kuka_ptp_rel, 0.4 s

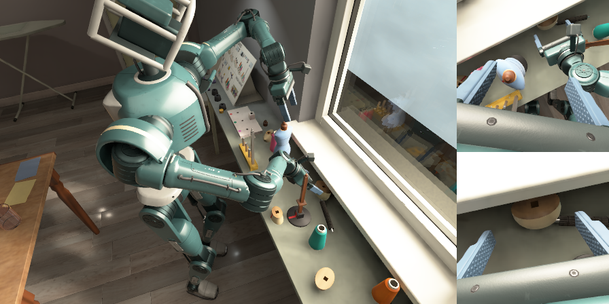R joints 71 -3 -116 72 -153 53 84, 521 106 87, 64 21 -74, 43 -89 12, 104. L joints 110 57 -98 129 -94 81 63, 408 188 370, 34 -6 -94, -17 -98 0, 90. Torso joints 486. Base. Camera 391 -597 941, -20 68 -71, 98 20 -8

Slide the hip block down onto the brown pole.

R: PTP_REL {A1 -1.97, A2 -1.19, A3 -2.30, A4 -1.66, A5 -7.86, A6 0.24, A7 6.23}
L: PTP_REL {A1 -0.06, A2 0.02, A3 -0.05, A4 0.04, A5 -0.10, A6 -0.06, A7 0.03}
